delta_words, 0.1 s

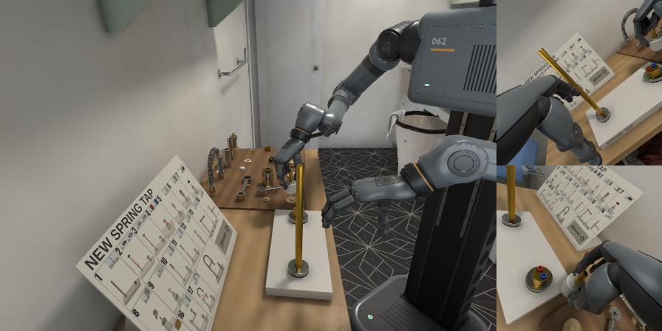R 103 451 820, 6 99 -15, -91 -1 -42, 17, tips 16 23 123, 25 68 125, 6 45 63, -14 43 56. L 201 385 513, -26 97 5, 94 26 -22, 96, tips 17 13 122, 29 -106 123, 6 -107 125, -18 -107 121. Base. Camera 570, -3 42 91, 100 6 0

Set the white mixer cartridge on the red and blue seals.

R right 8 down 1 near 36 ccw 9 close 16t503515496i499485496m500500500r500500500 L right 0 tipaway 0 B500500500
